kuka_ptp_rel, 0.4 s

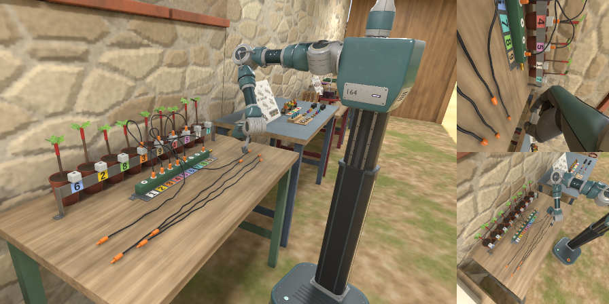R joints 57 88 -122 124 -139 105 -63, 79 -480 124, -77 -22 -60, 25 -97 3, 11, tips 15 29 124, 15 65 125, 6 43 74, -10 41 66, -22 39 60. Torso joints 824. Base. Camera 1054 316 558, -68 -63 -37, -69 72 6

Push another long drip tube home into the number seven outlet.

PTP_REL {A1 -5.81, A2 -10.08, A3 -0.82, A4 -14.51, A5 4.31, A6 -9.33, A7 3.99}
GRIP(10.8)
